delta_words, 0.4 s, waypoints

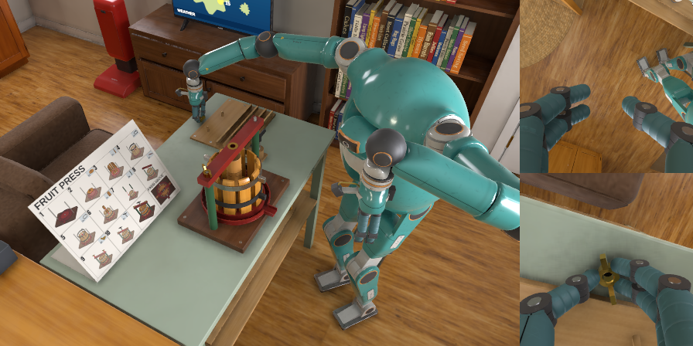R -251 1120 1425, 0 100 3, 15 -3 99, 11, tips 0 -15 145, 12 12 146, -12 14 146. L 227 761 581, -1 100 0, 12 0 99, 32, tips 0 25 146, 12 -24 146, -12 -24 147. Base. Camera 1129, 0 71 70, 100 0 0

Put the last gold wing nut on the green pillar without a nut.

R right 13 up 31 near 15 ccw 5 close 11t500519491i500485494m500485494 L tipaway 0 open 1t500500500i500500500m500500500
